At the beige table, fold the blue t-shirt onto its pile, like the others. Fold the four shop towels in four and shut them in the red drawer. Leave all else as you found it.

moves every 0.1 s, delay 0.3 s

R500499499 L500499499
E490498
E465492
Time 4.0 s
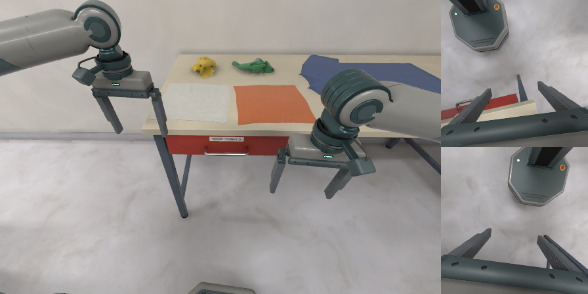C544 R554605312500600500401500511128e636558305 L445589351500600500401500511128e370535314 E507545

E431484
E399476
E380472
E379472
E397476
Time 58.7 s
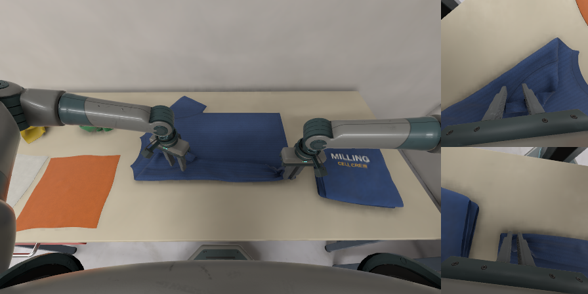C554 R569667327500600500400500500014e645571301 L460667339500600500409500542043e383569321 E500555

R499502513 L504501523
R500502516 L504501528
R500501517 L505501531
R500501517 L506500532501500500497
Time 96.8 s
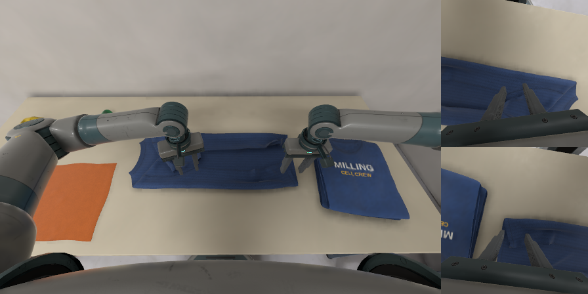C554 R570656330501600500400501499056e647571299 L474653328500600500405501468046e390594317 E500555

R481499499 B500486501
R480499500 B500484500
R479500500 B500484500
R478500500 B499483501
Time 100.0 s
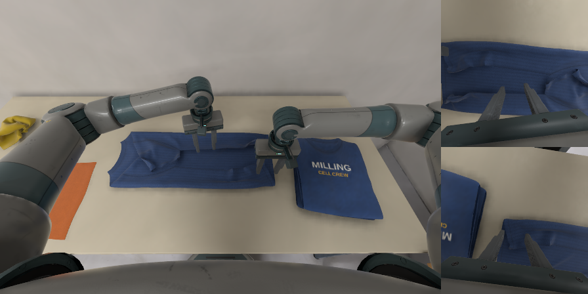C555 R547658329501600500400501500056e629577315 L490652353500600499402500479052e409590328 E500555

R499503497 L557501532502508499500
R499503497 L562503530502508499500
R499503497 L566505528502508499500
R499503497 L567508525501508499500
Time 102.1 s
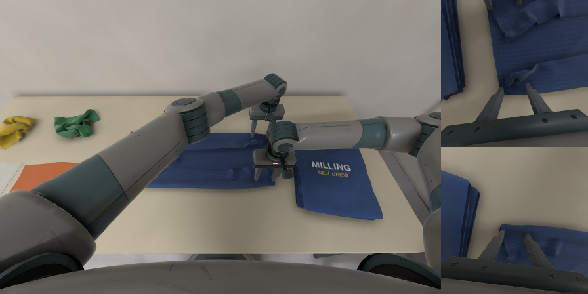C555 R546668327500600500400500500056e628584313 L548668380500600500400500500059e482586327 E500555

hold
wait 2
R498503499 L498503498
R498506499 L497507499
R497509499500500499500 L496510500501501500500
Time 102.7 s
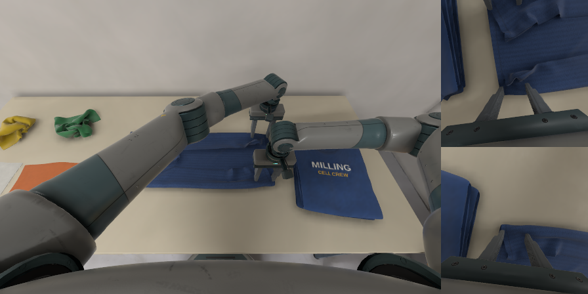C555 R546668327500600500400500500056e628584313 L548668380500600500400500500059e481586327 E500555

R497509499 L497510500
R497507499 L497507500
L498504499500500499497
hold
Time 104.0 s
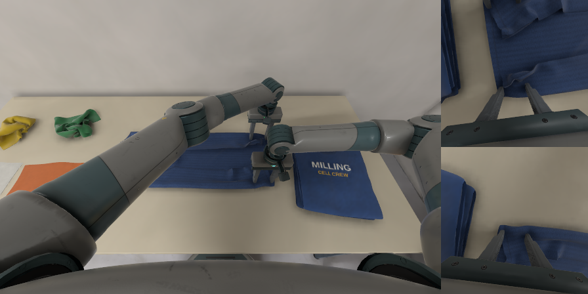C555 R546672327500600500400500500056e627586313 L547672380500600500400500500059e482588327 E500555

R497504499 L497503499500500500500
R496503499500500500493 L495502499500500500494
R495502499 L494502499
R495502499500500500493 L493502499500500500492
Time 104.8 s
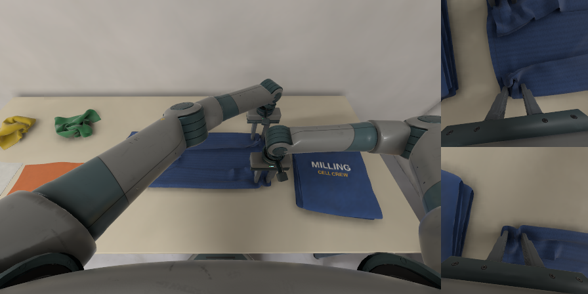C554 R544673327501600500400501500036e626587314 L546673381500600501400500500036e481589327 E500555

R494502499 L493502499
R494502499500500500493 L493502499500500500492
R494502499 L493502499
R494502499500500500492 L493502499500500500493
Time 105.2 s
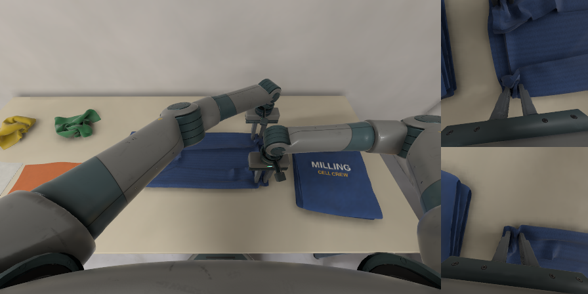C554 R543673327501600500400501500024e624587315 L544673381501600501400501500024e479590328 E500555

R494502499 L493502499
R494502499500500500494 L493502499500500501494
R494502499500500500494 L492502499500500501494
R494502499 L492503499
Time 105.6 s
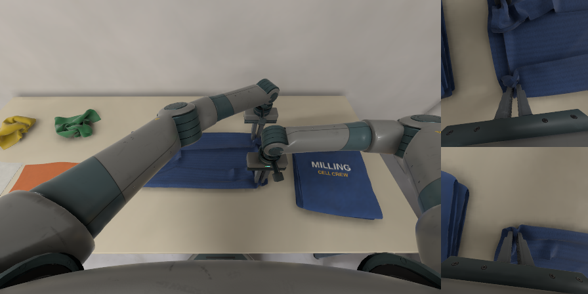C554 R542673327501600500400501500012e623588316 L543673381501600501400501500012e476590328 E500555

R494502499 L492503499
L493502499
R496503499
hold
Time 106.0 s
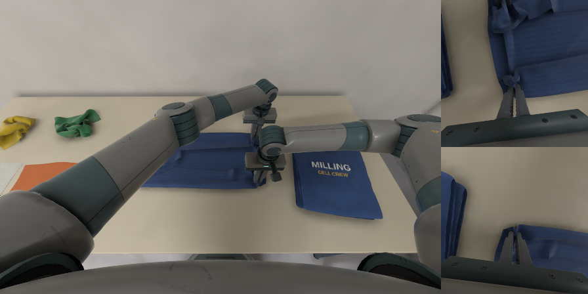C554 R540673327501600500400501500008e622588316 L542673381500600501400500500007e475591329 E500555

R498502499
L497503499
hold
hold
R496498499 L494498499
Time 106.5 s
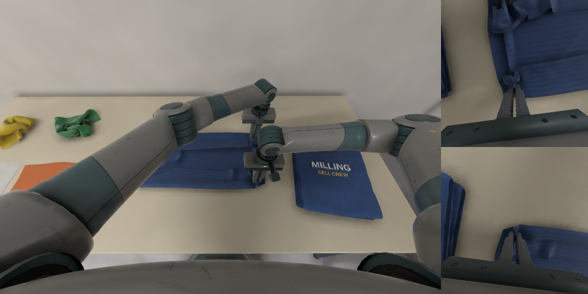C554 R539673327501600500400501500008e621589317 L541673381500600501400500500007e473591329 E500555

R492492498 L490493499499500500500
R486483498 L483484500499499499500
R480474497499500499500 L477474501
R473464497499500498500 L470464501500499498500
R467458497499500497500 L465458500500500497500
R463455498500500497500 L461455500500500496500
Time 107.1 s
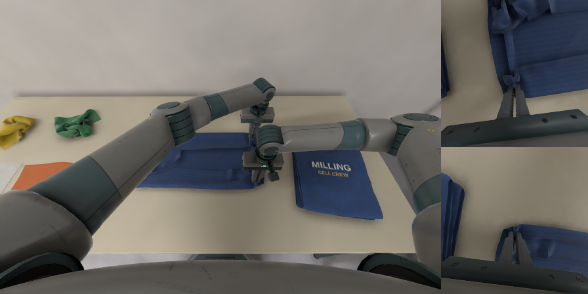C555 R538671326501600500400501500008e619588317 L539671380500600500400500500006e470591329 E500555

R460455498500500496500e455480530 L458454500499500496500
R458455499500500496500e451477530 L457454499499500496500e448483510
R457455499500500496500 L456454499499500497500
R456455499500500496500 L456455498499500496500
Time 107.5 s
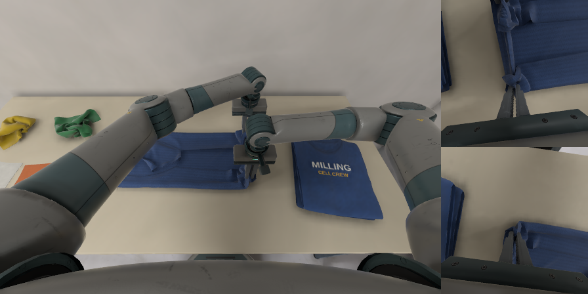C555 R529660326503600500400503500008e611585324 L529660381503600500400503500006e456589333 E500555

R455456499500500496500 L455455499499500496500
R454457498500500496500 L454456499500500496500
R454457499500500496500e442465519 L454456499500500496500
R453458499500500496500e442455517 L454457499500500497500
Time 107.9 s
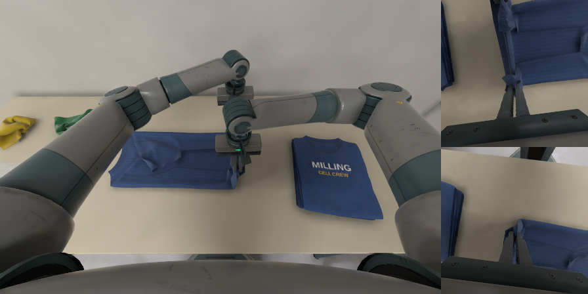C555 R517646326507600500400507500008e596577333 L517647381507600500400507499006e440584336 E500555

R454458499500500496500e445453514 L453458498499500497500
R453460498500500497500e445449510 L453460498499500497500
R454461498500500497500e446450506 L453461499499500496500
R457464499500500497500e449458502 L457464499
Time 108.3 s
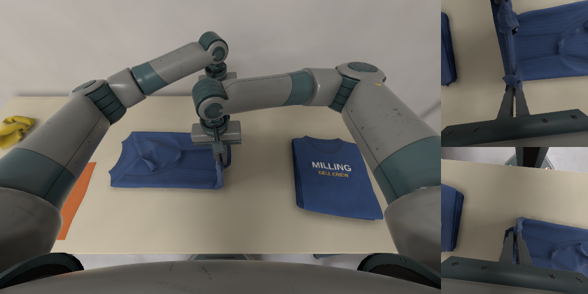C555 R503633326511599500401511500008e579568339 L503634381512599501401512499006e424579335 E500555

R461468499 L461468499500500497500
R469475499500500498500 L470475499500500498500
R478482498 L478482498
R488489499 L487488499
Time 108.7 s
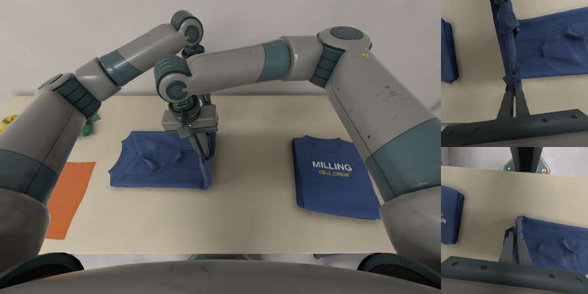C555 R489621326515599500401515500008e562552341 L489621381515599500401515499006e411574333 E500555

R495493499
R499497499
hold
hold
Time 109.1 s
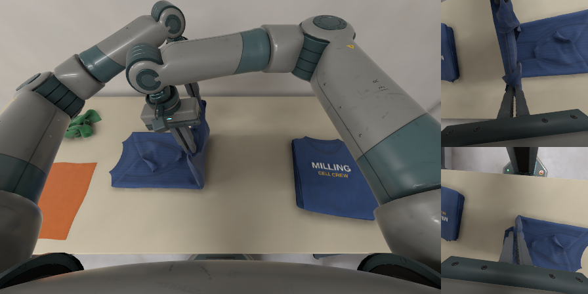C555 R481616326517599500401517500008e553548341 L481616381517599500401517499006e404572331 E500555

hold
hold
L502499499
R502499498 L503500499
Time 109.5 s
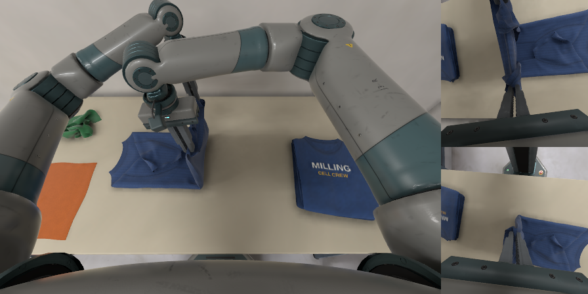C555 R480615326517599500401517500008e552548341 L480616381517599500401517499006e404572331 E500555

hold
hold
L502499499
R501499499
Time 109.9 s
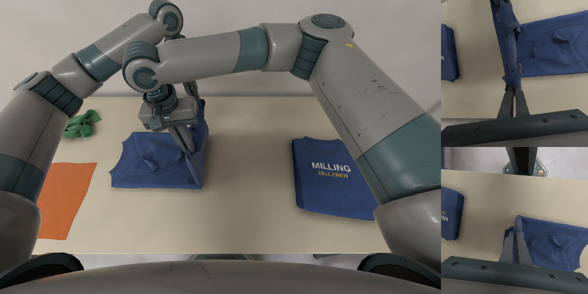C555 R480615326517599500401517500008e552548341 L480616381517599500401517499006e404572331 E500555

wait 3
R502499499 L502499499
R503499499 L503499499 B500502500
R505499499 L504499499 B500503500
R506499499 L505499499 B500504500
R507499498 L506499499 B500505500
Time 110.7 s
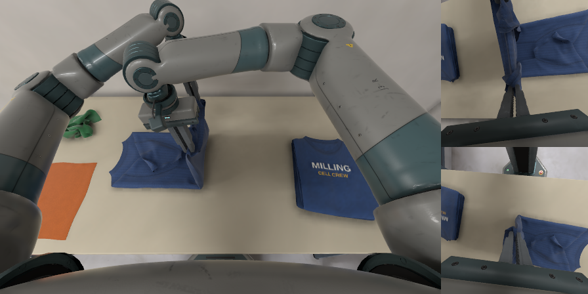C555 R480615326517599500401517500008e552548341 L481616381517599500401517499006e404572331 E500555

R509499499 L509498499 B500506500
R510499499 L510498499 B500507500
R511499499 L512499499 B500508500
R513499498 L513499499 B500510500
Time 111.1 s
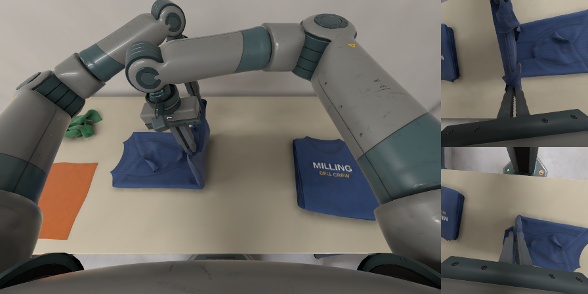C555 R481615326517599500401517500008e553548341 L482616381517599500401517499006e405572331 E500555

R514499498 L514499498 B500511500
R515499499 L515499498 B500511500
R516499499 L516499498 B500512500
R518499499 L518499499 B500513500
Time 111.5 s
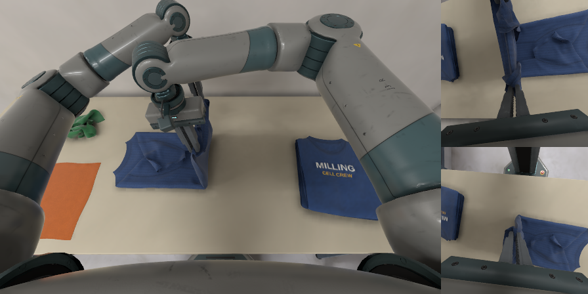C555 R484615326517599500401517500008e556548341 L485616381517599500401517499006e407572332 E500555

R519499499 L519499499 B500514500
R520499499 L519499499 B500514500
R521499498499500499500 L520499499 B500515500
R522499498 L522499499 B500516499
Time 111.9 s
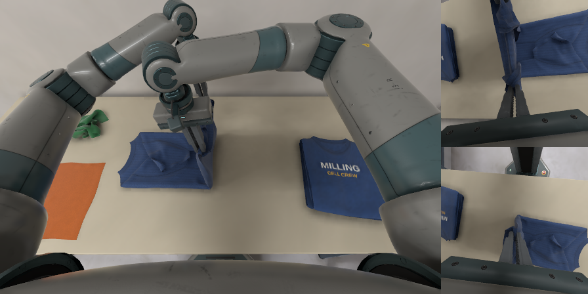C555 R489615326517599500401517500008e561548341 L489616381517599500401517499006e411572334 E500555

R522499498 L523499499 B500516499
R523499499 L523499499 B500517500
R523499499 L523498499 B500517500
R524499499 L523498498 B500517500
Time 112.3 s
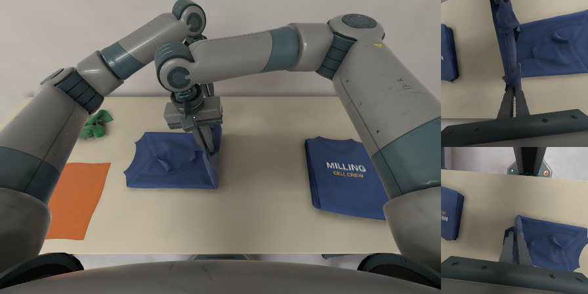C555 R495615326517599499401517500008e566548341 L495616381517599500401517499006e416572335 E500555

R524499499 L524498498 B500517500
R525499499 L525499499 B500518500
R524499499 L525499499 B500518500
R524499498 L524499499 B500518500
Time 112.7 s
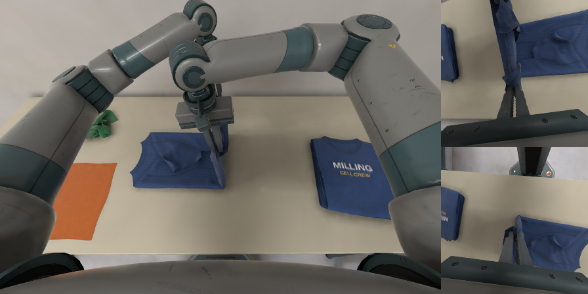C555 R502615326517599499401517500008e573548341 L502616381517599500401517499006e422572337 E500555

R524499498 L524499499 B500518500
R525499498 L524499499 B500518500
R524499499 L524499499 B500518500
R524500499 L523499499e520495503 B500517500
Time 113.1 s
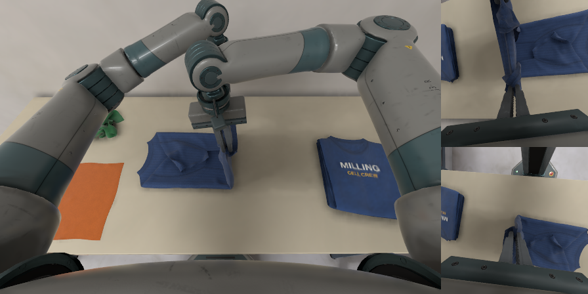C555 R509615326517599499401517500008e581548340 L509616381517599500401517499006e428571338 E500555

R523500499e524498494 L523499498 B500517499
R523499499e524498493 L523499498 B500516500
R522498499 L522498498 B500516500
R521499498 L521499499 B500515500
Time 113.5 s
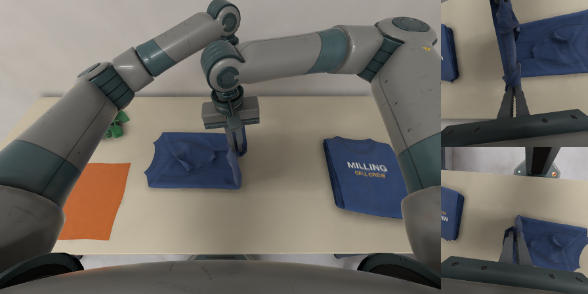C555 R517615326517599499401517500008e588548339 L517616381517599500401517499006e435571339 E500555

R521499498 L520498500 B500515499
R519499499 L520498499 B500514500
R519499499 L518499499 B500514500
R517499499 L517499498 B500513500
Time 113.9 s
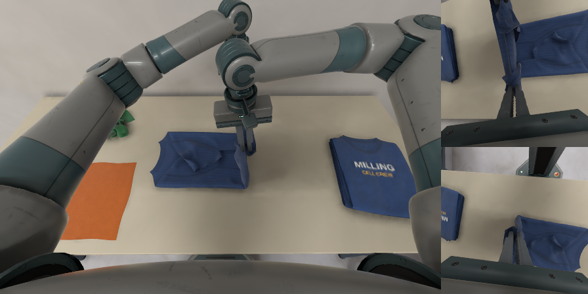C555 R523614326517599499401517500008e595546337 L523615381517599500401517499006e441568340 E500555

R516499498 L516499499 B500512500
R515499499 L515499499 B500511500
R514499499 L514499499 B500510500
R513499499 L512499499 B500509500
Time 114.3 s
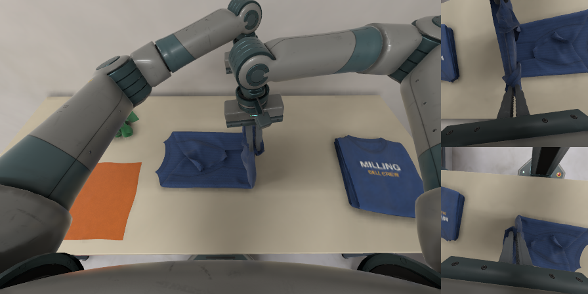C555 R529614326517599499401517500008e601546334 L529614381517599500401517499006e446567340 E500555

R511499498 L510499499 B500508500
R509499498 L509499498 B500507500
R507499498 L508499499 B500506500
R506499499 L506499499 B500505500
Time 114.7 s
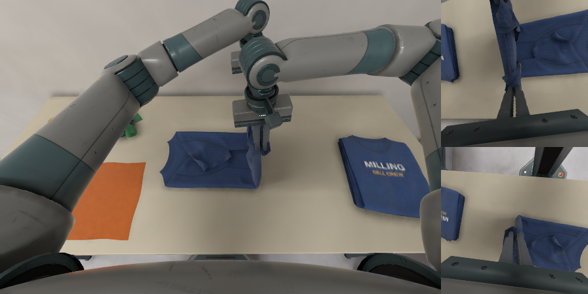C555 R534614326517599499401517500008e606546332 L534615381517599500401517499006e451567340 E500555

R505499499 L505498499 B500504500
R504499499
R502499499500499500500 L502498498
hold
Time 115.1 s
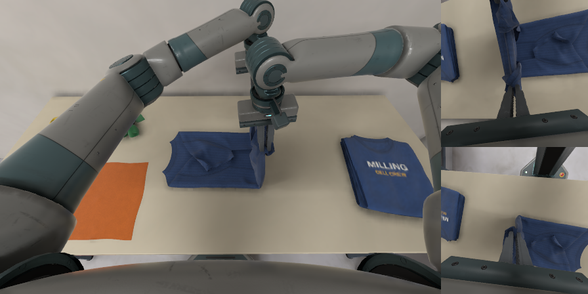C555 R537614326517598499401517500008e609547331 L537615381517599500401517499006e454567339 E500555

hold
L499499499
hold
hold
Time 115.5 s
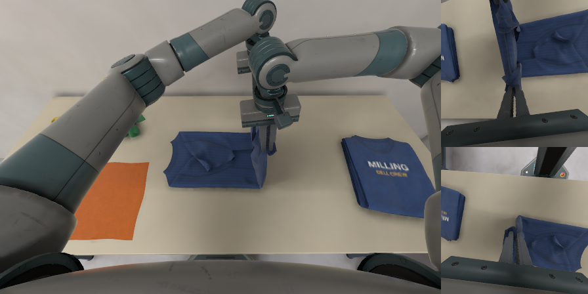C555 R538614326517599499401517499008e610547331 L538614381517599500401517499006e454566339 E500555

R494499499500500499500 L494499498500500499500
R487500498500500498500 L488500498500500497500
R476502498501500497500e470495513 L477501498500500495500
R466505498501500495500e456486518 L468503498500500493500
R457508498501500494500e443486520 L459507499500500491500
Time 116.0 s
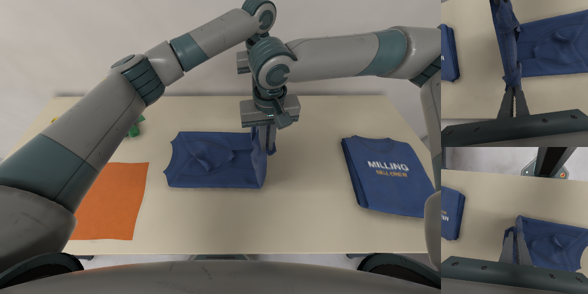C555 R537614326517598499402517499008e610547331 L537614381517599500401517499006e454566339 E500555

R452512498501500493500e433492520 L454511499501500489500
R451520498500500493500 L452520498500500488500
R452526499500500493500 L453526499500500487500
R455533499500500493500 L454533499500500487500
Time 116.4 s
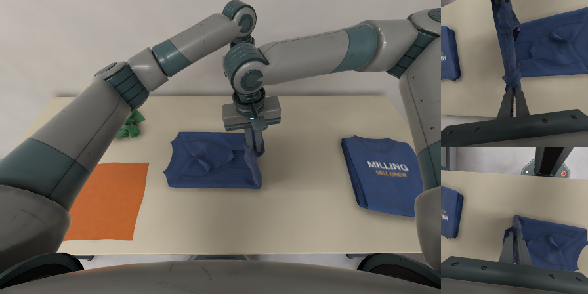C555 R527616326522598500402522499008e598544335 L528616381524597500403524499006e443571339 E500555

R456539499501500493500 L456539498500500486500
R458543498501500492500 L457542498500500486500
R458544498501500492500 L458544498500500486500
R459544498501500492500 L458544499500500487500
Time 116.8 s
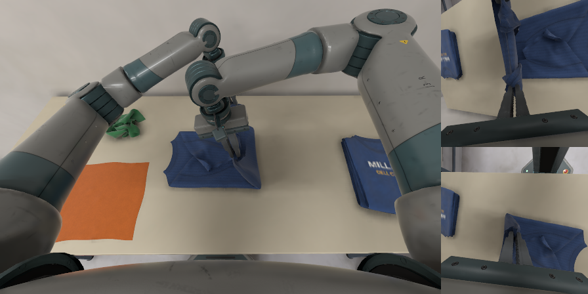C555 R513624326530595500405530499007e578546340 L514624381537593500407537499006e424581335 E500555

R459543498500500493500 L459543499500500487500
R460542499501500493500 L460542499500500487500
R461541499501500493500 L461541499500500487500
R465538499501500493500 L464538499500500488500
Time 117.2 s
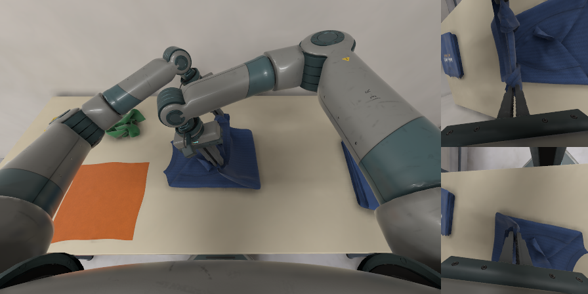C555 R501638326539592500408539500007e558555341 L502638381550586500414550500006e408594325 E500555

R469534499501500493500 L469534499500500489500
R476527499500499495500 L476527499501500492500e485515480
R483520499500499496500 L483520499501499494500
R491511499 L490512499
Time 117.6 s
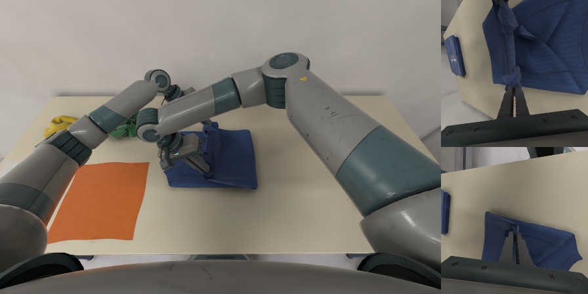C555 R489650326546589500411546500007e540565338 L490650381562579500421562500006e398604314 E500555

L495506499
R499501499
L500500499500500500500
hold
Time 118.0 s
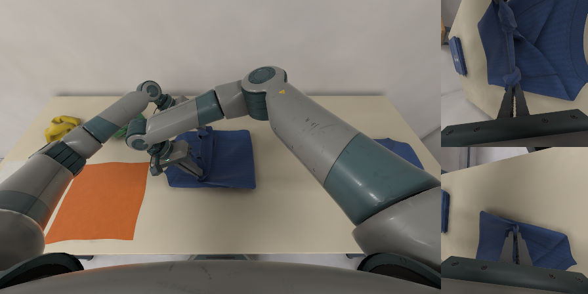C555 R484657326551586500414551499007e530570334 L484657381567574501426567500006e394608309 E500555

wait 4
R497500498500501501500 L497499499500500499500
R492500498 L492499500500501498500
R485502497501501503500 L484501500500501496500
R479503497501500504500 L479502500500500495500
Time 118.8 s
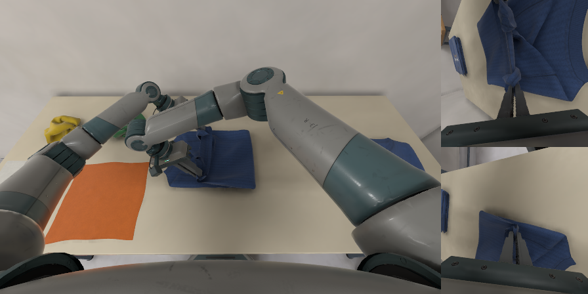C555 R483657326550586500414550499007e529571334 L484657381567574501426567500006e393609308 E500555

R477505497501500505500e485503494 L476504500500500495490
R476507497500500505500e484503493 L476506500500500495500
R477510498500500506500e488505494 L477509499500500495500
R478512499500500506500 L478512499500500496500
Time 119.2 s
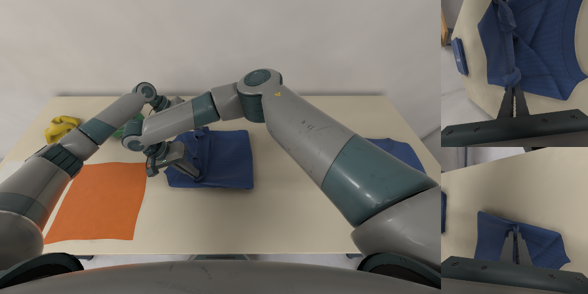C555 R479658325549587500413549500007e527571333 L480658381569572500428569500006e391609307 E500555

R482512499500500505500 L482513499500500497500
R486510499500500504500 L487511500500500498500
R492507499 L492507499
hold
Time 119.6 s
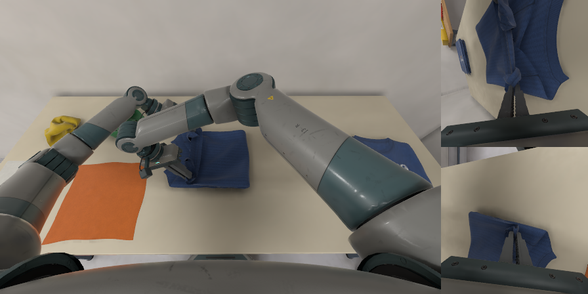C555 R472661325544590500410544500007e523573331 L473661381573568500432573500005e389611303 E500555

hold
hold
R501499499500500501500
hold
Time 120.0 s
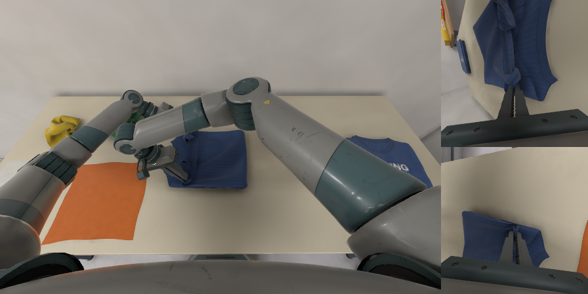C555 R469663325541591500409541500007e521575330 L469664381574567500433574500005e388612302 E500555

hold
hold
hold
hold
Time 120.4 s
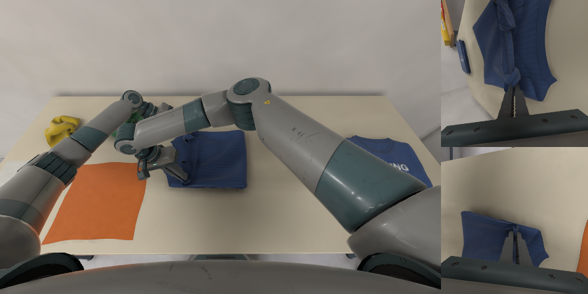C555 R468664325540591500409540500007e522575330 L469664381574567500433574500005e388612302 E500555

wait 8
R500499499500500500510 L501499499500500500512
hold
hold
R501499499
hold
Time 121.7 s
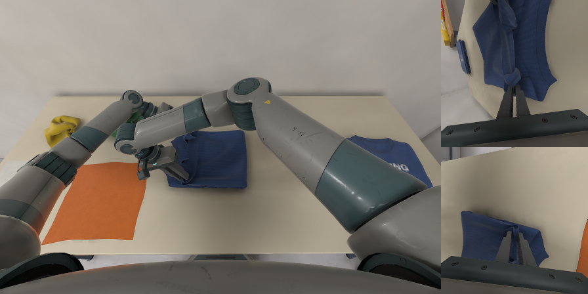C555 R468664325540592500408540500017e522575330 L469664381574567500433574500017e388612302 E500555

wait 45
R501499499500500500517 L501498499500500500517
hold
hold
hold
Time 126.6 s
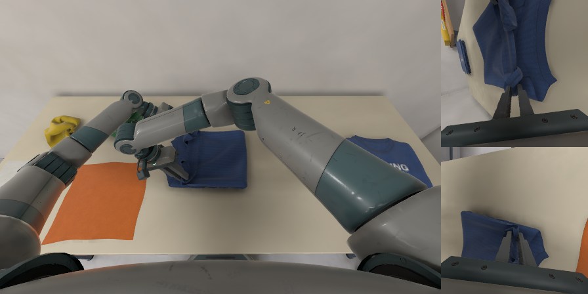C555 R468664325540591500409540500017e522575330 L469664381574567500433574500017e388612302 E500555

R500500499500500501500 L500499499501500501500
R498500499500500502500 L497500499501500503500
R494502499500500504500 L492500499501500506500
R489503498500500507500 L487500500500500510500
R484503498500500510500 L481501500500499514500
